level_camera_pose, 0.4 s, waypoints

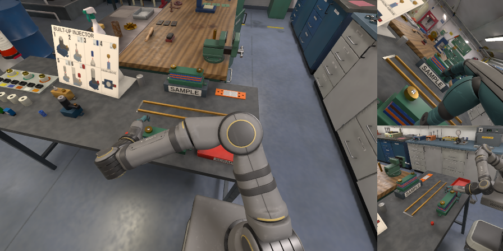R -169 493 353, 8 89 46, 16 -46 87, 81, tips 13 -9 104, 18 88 105, 3 88 105. Base. Head 13 52. Camera 647, 0 79 61, 100 0 0
R458623338508589546516454587081t500500500i500500500m500500500 B500500500 E500500

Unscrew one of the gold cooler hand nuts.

R457629348503599515520484597048t500521501i500481501m500484500 E501500
